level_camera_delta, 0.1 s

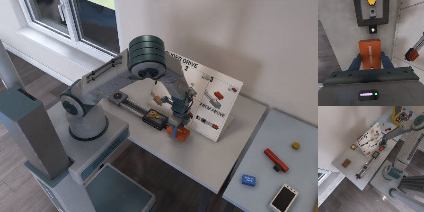R 93 915 725, -1 100 0, 58 0 81, 55. Base. Camera 960, 0 72 69, 100 0 0

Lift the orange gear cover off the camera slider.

R500519500500500499517
